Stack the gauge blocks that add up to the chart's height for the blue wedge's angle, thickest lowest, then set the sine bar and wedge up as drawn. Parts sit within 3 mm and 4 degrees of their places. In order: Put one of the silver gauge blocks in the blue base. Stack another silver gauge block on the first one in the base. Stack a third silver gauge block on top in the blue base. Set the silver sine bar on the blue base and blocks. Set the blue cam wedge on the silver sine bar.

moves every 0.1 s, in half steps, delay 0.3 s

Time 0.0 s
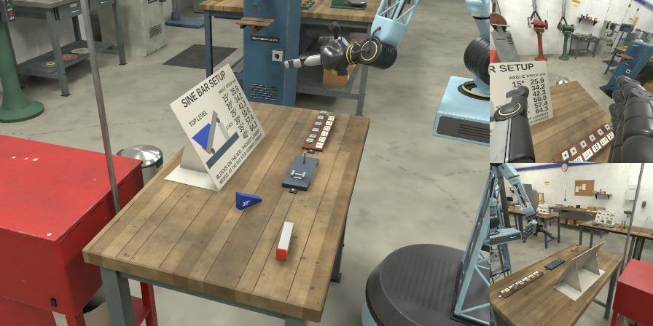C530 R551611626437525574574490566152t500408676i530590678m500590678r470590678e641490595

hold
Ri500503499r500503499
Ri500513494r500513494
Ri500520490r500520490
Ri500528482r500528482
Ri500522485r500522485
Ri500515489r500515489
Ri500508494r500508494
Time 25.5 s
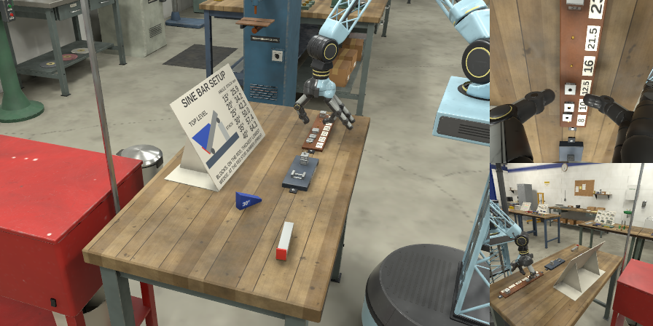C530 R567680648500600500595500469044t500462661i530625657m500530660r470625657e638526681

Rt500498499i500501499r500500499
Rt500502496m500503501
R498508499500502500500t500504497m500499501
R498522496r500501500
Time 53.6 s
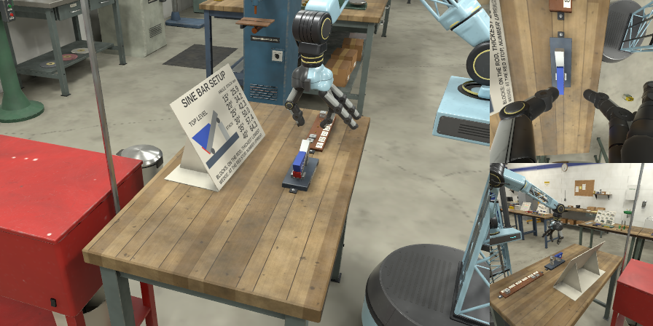C530 R550640563507600506594495466045t500465676i530624657m500533678r470625657e608520641

hold
hold
hold
hold
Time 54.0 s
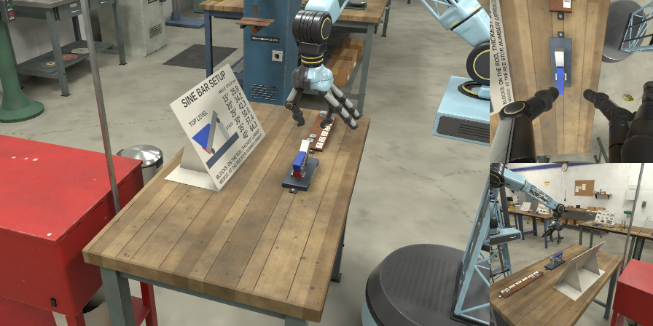C530 R550640563507600506594495466045t500465676i530624657m500533678r470625657e608520641

hold
hold
hold
hold
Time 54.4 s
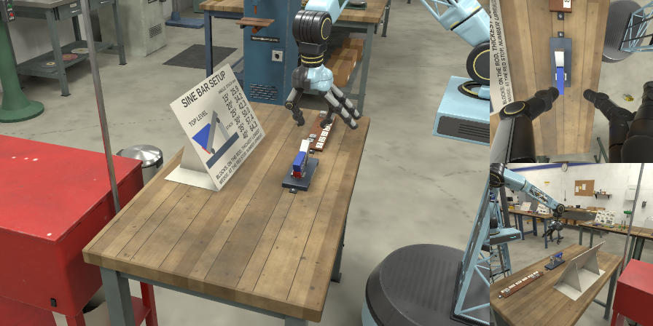C530 R550640563507600506594495466045t500465676i530624657m500533678r470625657e608520641

done
